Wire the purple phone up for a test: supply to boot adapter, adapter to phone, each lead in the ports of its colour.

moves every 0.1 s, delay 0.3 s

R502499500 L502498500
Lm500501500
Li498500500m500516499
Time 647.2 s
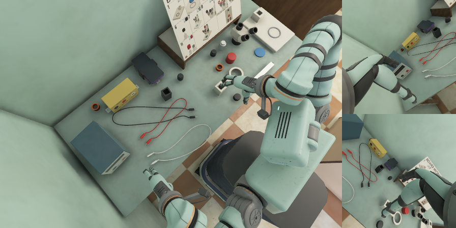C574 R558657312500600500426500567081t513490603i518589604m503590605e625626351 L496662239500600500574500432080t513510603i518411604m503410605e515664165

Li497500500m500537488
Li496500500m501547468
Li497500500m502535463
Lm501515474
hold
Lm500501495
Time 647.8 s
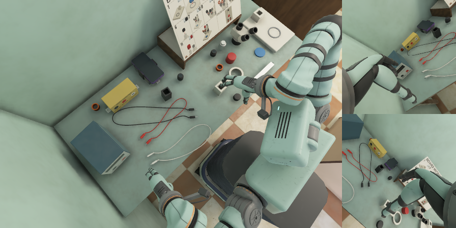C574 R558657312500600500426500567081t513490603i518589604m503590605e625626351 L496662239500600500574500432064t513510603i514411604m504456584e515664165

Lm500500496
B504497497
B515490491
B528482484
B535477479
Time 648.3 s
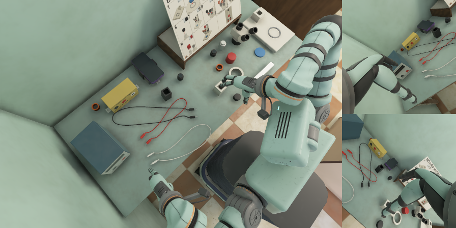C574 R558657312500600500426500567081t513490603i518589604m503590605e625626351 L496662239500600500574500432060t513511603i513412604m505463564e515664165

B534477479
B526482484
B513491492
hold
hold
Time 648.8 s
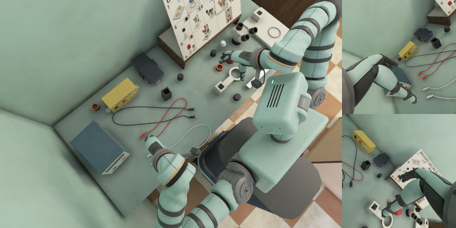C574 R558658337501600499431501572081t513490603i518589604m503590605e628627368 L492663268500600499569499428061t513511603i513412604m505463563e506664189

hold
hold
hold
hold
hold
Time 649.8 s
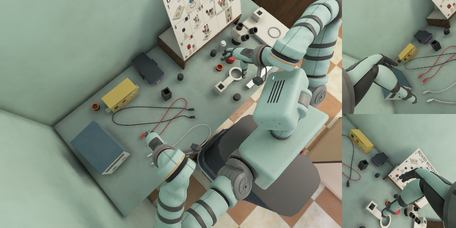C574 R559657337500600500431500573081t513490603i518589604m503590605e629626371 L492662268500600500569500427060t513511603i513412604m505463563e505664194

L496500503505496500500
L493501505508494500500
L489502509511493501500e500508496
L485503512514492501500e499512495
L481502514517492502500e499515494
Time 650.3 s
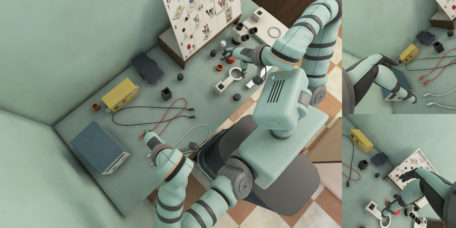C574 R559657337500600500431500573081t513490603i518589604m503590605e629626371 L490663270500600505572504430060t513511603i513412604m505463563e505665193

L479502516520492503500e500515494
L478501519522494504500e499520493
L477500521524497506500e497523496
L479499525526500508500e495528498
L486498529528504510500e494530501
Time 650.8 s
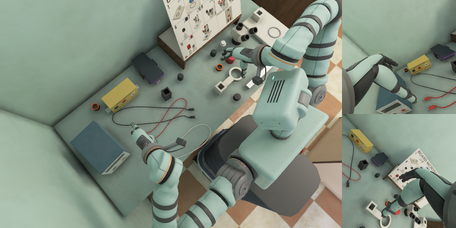C574 R559657337500600500431500573081t513490603i518589604m503590605e629626371 L479665279494593535580525446060t513511603i513412604m505463563e505671190

L496496533528508513500e491533505
Re498501501 L506494537524514517500e489529511
Re498501501 L514492541517518525500e486521517
L520491542511518534500e484513522
L526494542508518540500e484506523
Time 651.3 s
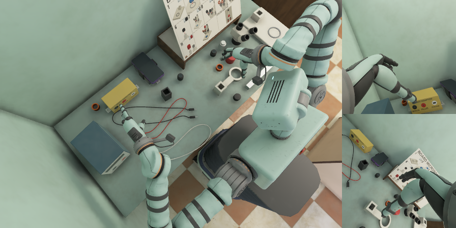C574 R559657337500600500431500573081t513490603i518589604m503590605e629626371 L471663296484564575568562462060t513511603i513412604m505463563e502686190

L533498540506519542500e484501526
L540503535504520543500
L544510530503521544500
L546516525503521543500
L546523518502522541500
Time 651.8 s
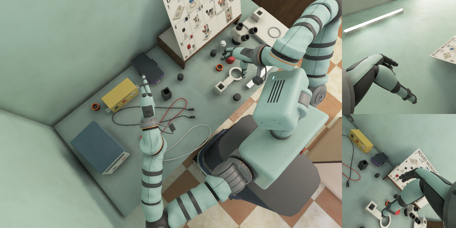C574 R559657337500600500431500573081t513490603i518589604m503590605e629626371 L483661319479538590498592461060t513511603i513412604m505463563e494692201

L544528512501522539500e492489519
L539531506500522536500e493491517
L534534501499521532500e494490515
L528534496499520528500e496487513
L522531494498518525500e497488511
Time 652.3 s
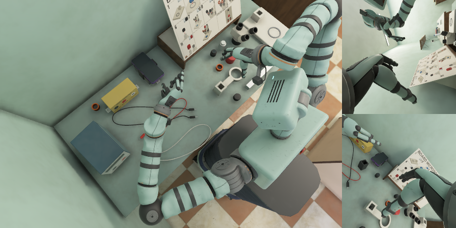C574 R559657337500600500431500573081t513490603i518589604m503590605e629626371 L507673331494523597423561481060t513511603i513412604m505463563e488688212

L517526492498516521500e497492510
L512524492497513516500e497495509
L508518493497510512500e498495507
L505511495498507509500e499495505
L504506496499504505500
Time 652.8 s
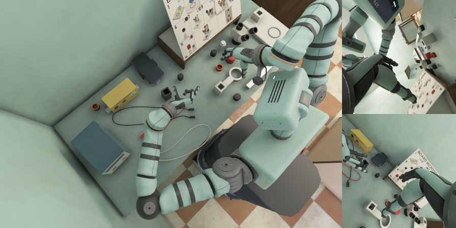C574 R559657337500600500431500573081t513490603i518589604m503590605e629626371 L520691329515527595402518510060t513511603i513412604m505463563e486683218

hold
hold
hold
hold
hold
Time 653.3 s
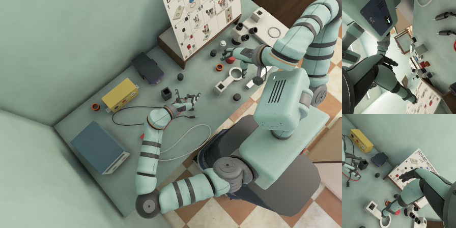C574 R559657337500600500431500573081t513490603i518589604m503590605e629626371 L522696327520531593402508519060t513511603i513412604m505463563e486681219

L502497500
L503496500
hold
hold
L495501495495502503500t500499500i500501500
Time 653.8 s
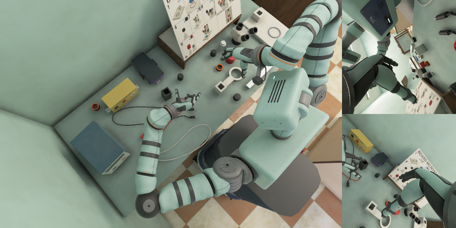C574 R559657337500600500431500573081t513490603i518589604m503590605e629626371 L522695327520531593402508519060t513511603i513412604m505463563e486681219

L487504489490504506500t500494501i500507501
L480506484484506509500t500491499i499511495
L475508481478507512500t500488494i500510490
L473510481475508515500t500487488i500508488
L473511481474509515500t500489488i501508490
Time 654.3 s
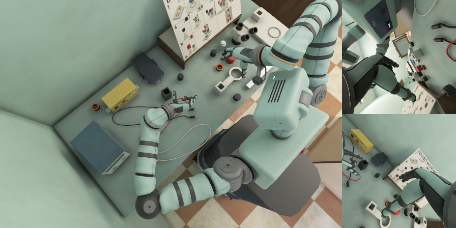C574 R559657337500600500431500573081t513490603i518589604m503590605e629626371 L518697323522542588403504522053t513507604i513418606m505463563e486678219

L474510481473509515500t500489492i500510495
L475510482473509516500t501490496i501510497
L476511483473509516500t501490499
L476512483473509515500t501491500i501505500
L476514483473509515500t500495500i500503500
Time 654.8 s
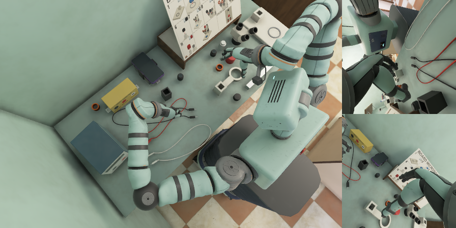C574 R559657337500600500431500573081t513490603i518589604m503590605e629626371 L503705311517582555408494539026t513488591i513435592m505463563e485674226

L477515483473510516500t500498498i501507497m500500498
L477517483474510516500t499505500i500502500m500500499
L476519482474509515500t501500500
L476523482476508514500t501493498i501507498
L478525483481507512500t502480492i504518490m500500498
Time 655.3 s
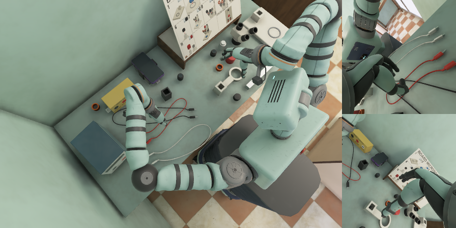C574 R559657337500600500431500573081t513490603i518589604m503590605e629626371 L488714300498600507418494557012t514478590i515444590m505463562e484669241

L485523487489505507500t500499500i500500501m500500501
L492517493t499506503i498492504
L497509496i498489505
hold
hold
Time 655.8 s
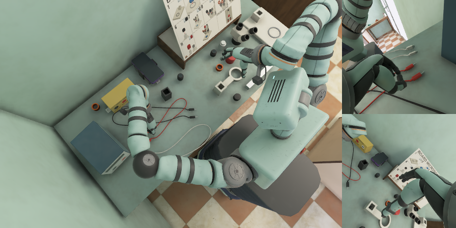C574 R559657337500600500431500573081t513490603i518589604m503590605e629626371 L477727291479595476426501567000t515470588i516452589m505463561e484667251

hold
L498508498500499501500
L495517497
L496518497
L499514498
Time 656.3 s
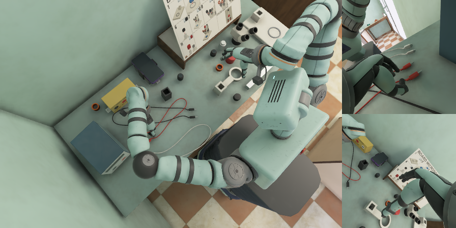C574 R559657337500600500431500573081t513490603i518589604m503590605e629626371 L476729290478595476426500567011t514478591i514444592m505463562e484668251

L501507499
hold
hold
hold
L500501499t499495501i500504501
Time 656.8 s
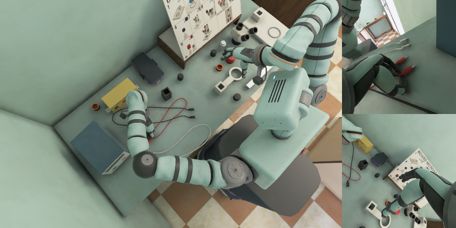C574 R559657337500600500431500573081t513490603i518589604m503590605e629626371 L474736289478594476425500567011t515478590i515444591m505463562e483673251

hold
Lt500496500i501504500
L501501499t500497500i501505500
hold
L501500499i500504501
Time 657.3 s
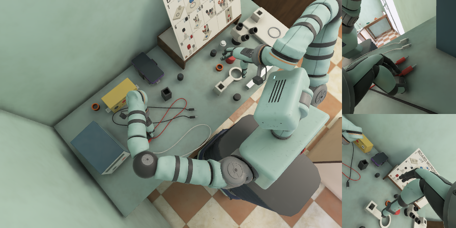C574 R559657337500600500431500573081t513490603i518589604m503590605e629626371 L474736290478594476425500567007t515475590i515447591m505463562e483673251

Lt499498501i500504501
Li500504501
L500500499t499497500i500505500
Lt499496500i500505499
Lt500501500i501505499
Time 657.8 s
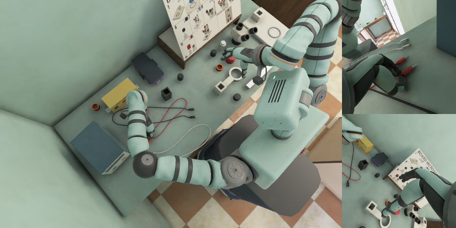C574 R559657337500600500431500573081t513490603i518589604m503590605e629626371 L474736289478594476425500567001t515472590i516453592m505463562e483673251

Lt499500500i500501500
L501499499t500497499i501503498m500500499
L500491499t500495498i501504497m500500497
L499480499501502500500
L496467498504510500500t500497499i500503499m500500497
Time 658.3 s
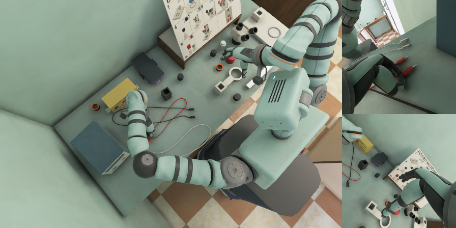C574 R559657337500600500431500573081t513490603i518589604m503590605e629626371 L474736289478594476425500567000t515471590i516456592m505463562e483673251

L493458497507517501500t500498499i500502499m500500497
L488453497508522501500
L483452497508525500500
L479453496507527500500
L476455496506527501500
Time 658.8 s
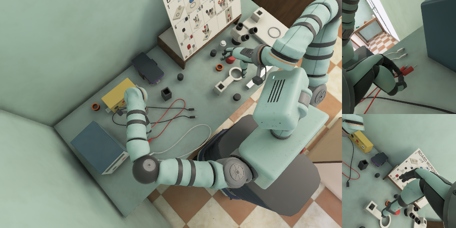C574 R559657337500600500431500573081t513490603i518589604m503590605e629626371 L471721289474596488439494579000t515470590i516456592m505463558e485664247

L474458499505528501500t500496499i500503498m500500499
L475464503505529502500i500504498
L487488513504529502500m500500498
L501513523503529502500t500495498i501505498m500500498
L510530526502529503500m500500498
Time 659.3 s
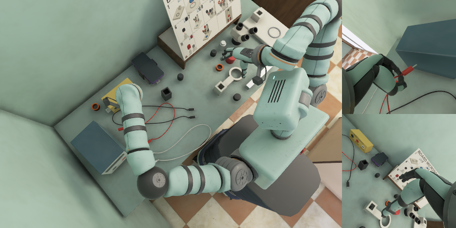C574 R559657337500600500431500573081t513490603i518589604m503590605e629626371 L458697289474596514486482597000t515470590i516456591m505463557e492648238

L515538524502529503500i501505497m500499498
L516540524501529502500
L512540525500528502500
L504538526500525503500m500500499
L498533526500521503500
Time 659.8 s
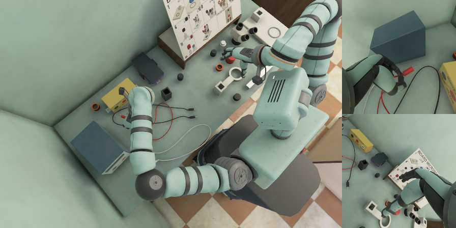C574 R559657337500600500431500573081t513490603i518589604m503590605e629626371 L459709301483594530540479589000t515470590i516457592m505463554e490652237

L495523521501514502500
L494513514501507501500
L497506507
L500501502i501504498
Lt500497499i500503499m500500501
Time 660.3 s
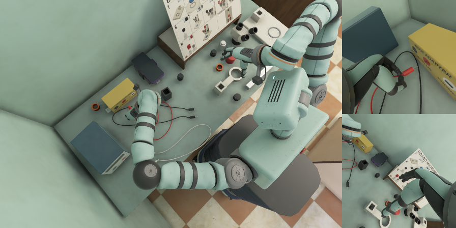C574 R559657337500600500431500573081t513490603i518589604m503590605e629626371 L459726314491594534571482568000t515470590i516457592m505462553e486660243

Lm500500503
hold
L500498500501500501500i501503498m500500503
L500496501502500502500
L499495502502500502500
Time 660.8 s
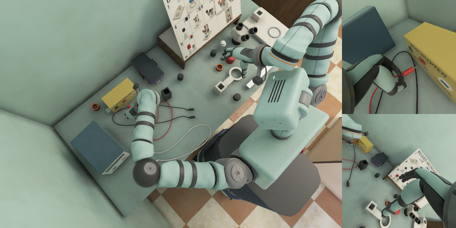C574 R559657337500600500431500573081t513490603i518589604m503590605e629626371 L458727315491593534572482567000t515470591i516456592m505463554e486661245

L498495502503500503500
L499496502
L500497501502500502500
hold
L501498500
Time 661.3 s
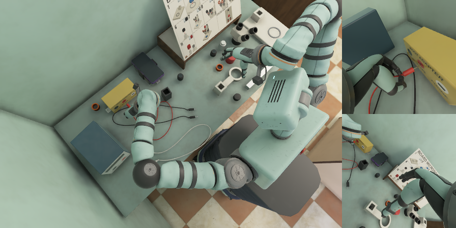C574 R559657337500600500431500573081t513490603i518589604m503590605e629626371 L457726316487592538573482567000t515470591i516456592m505463557e486661244

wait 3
L500498501
L499498501
L499498501
L499498501
L499498502
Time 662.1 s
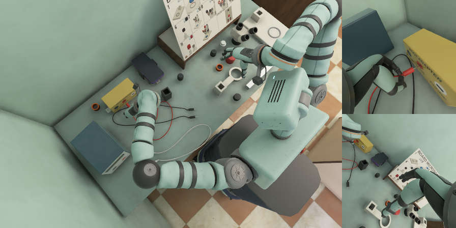C574 R559657337500600500431500573081t513490603i518589604m503590605e629626371 L456726317486591539573482566000t515470591i516456592m505463557e486661244

hold
L500498501
L500498501
L500498502
L500498502
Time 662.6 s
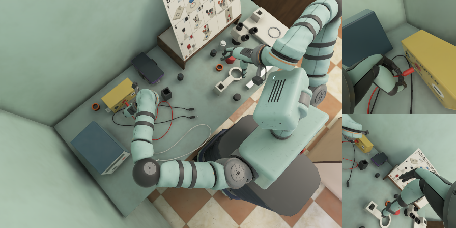C574 R559657337500600500431500573081t513490603i518589604m503590605e629626371 L455726318486591539573482566000t515470591i516456592m505463557e486662245

L500498501
hold
Lt501496499i500504498
Lt501496498
Lt501494498i501506497m500500499
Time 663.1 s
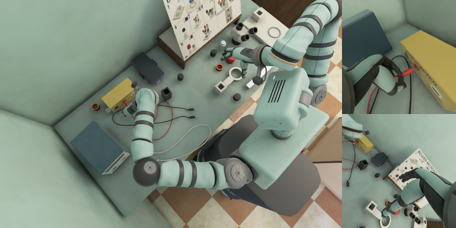C574 R559657337500600500431500573081t513490603i518589604m503590605e629626371 L455726318486591539573482566000t514470591i516456592m505463557e486662246

L502499501t502491496i502508495m500500498
L503499503i502509494m500500498
L502499503m500500498
L500499503m500500498
L499498503
L498498503
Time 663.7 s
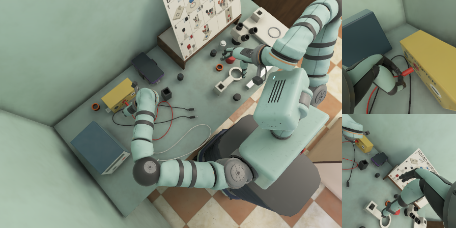C574 R559657337500600500431500573081t513490603i518589604m503590605e629626371 L455726319486591539573482566000t514469590i516457592m505463555e486662246

L498498502
L498498503
hold
L498499504
L497499505
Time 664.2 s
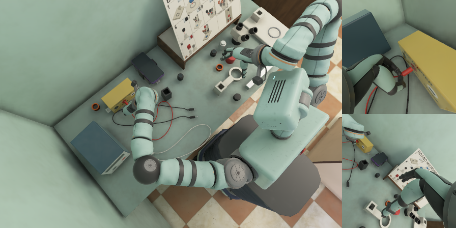C574 R559657337500600500431500573081t513490603i518589604m503590605e629626371 L454726320486591539573482566000t514469590i516457591m505463553e486662247

L497499505
L498499504
L498498504
hold
hold
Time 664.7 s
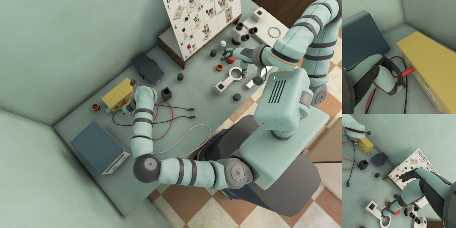C574 R559657337500600500431500573081t513490603i518589604m503590605e629626371 L453726321486591539573482566000t513469590i516457591m505463553e486662248

hold
L499499503t502493496i501507496
L500499503t501499499i500499499m500500502
L500498503t501506500i499491500m500499506
L500498503t500508501i497487500m500499507
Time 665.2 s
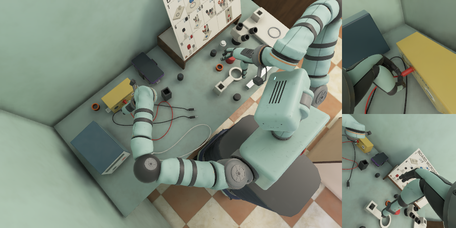C574 R559657337500600500431500573081t513490603i518589604m503590605e629626371 L453726321486591539572482567000t513469590i516457591m505463553e486663249

Lt500508501i498487501m500500505
Li497489502m500501504
Lt500501500i499497501
Li500501500
Li500502500
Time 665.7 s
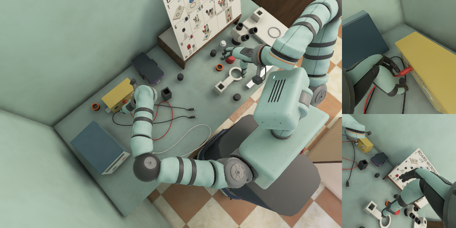C574 R559657337500600500431500573081t513490603i518589604m503590605e629626371 L453726322486591539573482566011t514477591i515444591m505462560e486662249

hold
L501497499
L501491498
L501483497
L502473496
L503466495
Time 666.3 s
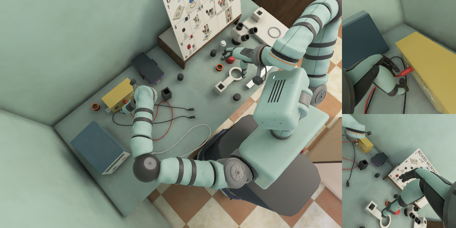C574 R559657337500600500431500573081t513490603i518589604m503590605e629626371 L453726321486591539573482566011t514477591i514443592m505463562e486662248

L505463495
L505464495
L504471496
L503481497
L502490498
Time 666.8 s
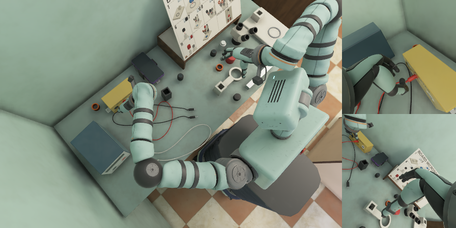C574 R559657337500600500431500573081t513490603i518589604m503590605e629626371 L454712319486591539573482566011t514477591i514443592m505463562e488656244

hold
hold
hold
L503490501
L505481504
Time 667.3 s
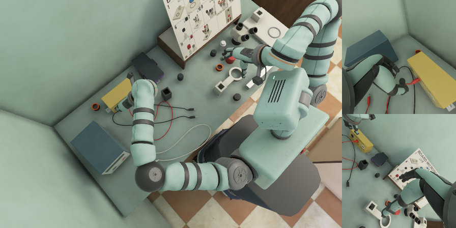C574 R559657337500600500431500573081t513490603i518589604m503590605e629626371 L455703318486591539573482566011t514477591i514443592m505463562e489653242

L511473511500502500500
L517469518501504500500
L522469525502508500500
L526472529503511500500
L528475531504513500500
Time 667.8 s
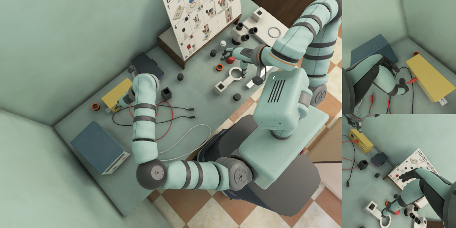C574 R559657337500600500431500573081t513490603i518589604m503590605e629626371 L458695321487591540574482565011t514477591i514443592m505463562e490650244

L529477532504514500500
L530479533503514501500
L529481533503513501500
L528484532504512501500
L525486529504510501500
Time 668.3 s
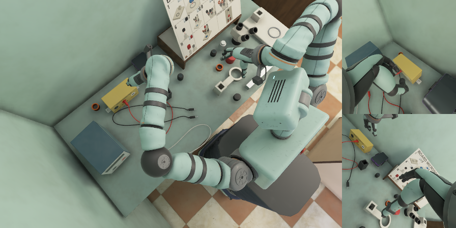C574 R559657337500600500431500573081t513490603i518589604m503590605e629626371 L472681338497588547587479545011t514477591i514443592m505463562e494644253

L520489521502507501500
L513492513501505501500
L507495506
hold
L501498499501500500500
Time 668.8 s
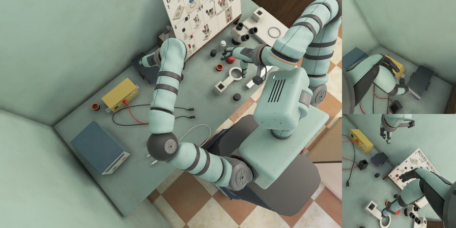C574 R559657337500600500431500573081t513490603i518589604m503590605e629626371 L485674354504587550594479528011t514477591i514443592m505463562e498642264

hold
L500499499
Ri499500500m500494500
Ri497500500m500472495
Ri496500500m501453477
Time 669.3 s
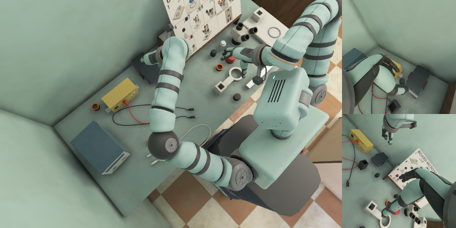C574 R559657337500600500431500573081t513490603i518589604m503590605e629626371 L486674355505586551594479526011t514477591i514443592m505463562e499642265

Ri496500500m502458464
Rm503477467
hold
Rm500498493
Rm500499495
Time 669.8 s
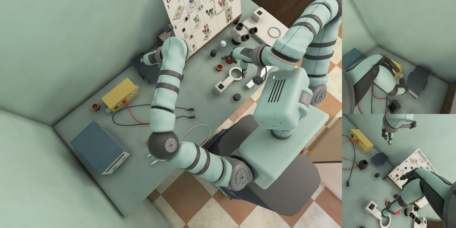C574 R559657337500600500431500573062t513490603i513589604m505540577e629626371 L486674355505586551594479526011t514477591i514443592m505463562e499642265

B500501501
Rm500500498 B499507510
B496520525
B492533542
B489542554
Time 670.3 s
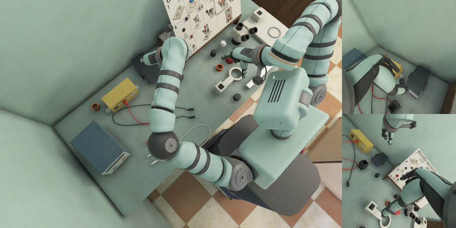C574 R559657337500600500431500572061t513489603i513589604m505536563e629626371 L485674354504586551594479527011t514477591i514443592m505463562e499642265

B488547561
B488548562
B489543556
B492533544
B495522529
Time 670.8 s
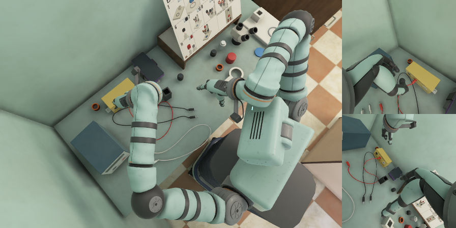C574 R534657304500600500419500558061t513489603i513589604m505536563e600626354 L458674308495586551587479544011t514477591i514443592m505463562e490642228

hold
hold
hold
hold
hold
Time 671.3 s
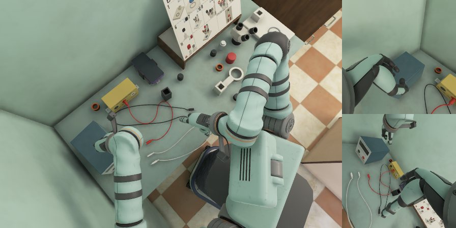C574 R523657282500600500413500548061t513489603i513589604m505536563e580626337 L447674277489586550582479553011t514477591i514443592m505463562e487642197

hold
hold
hold
hold
hold
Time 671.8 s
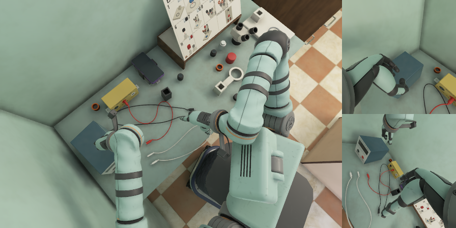C574 R523657283500600500413500549061t513489603i513589604m505536563e579626336 L447674278489586550582479553011t514477591i514443592m505463562e487642196

hold
Re487510505
Re477519507
Re475521506
Re476520504
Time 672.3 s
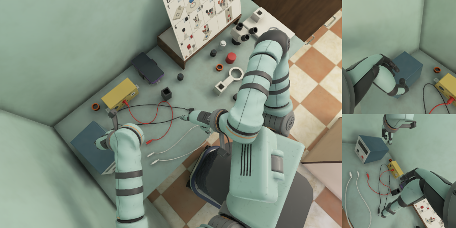C574 R523657283500600500413500549061t513489603i513589604m505536563e579626337 L448674278489586550582479553011t514477591i514443592m505463562e487642196

R500501499500501500500t500504501i500492500e479517503
R496508499500503501500t500508501i500486494e484515503
R490517499499505502500t500511496i500485489
R483527500498508503500t500513490i500489488
R478533500497511505500t500512487i501490493
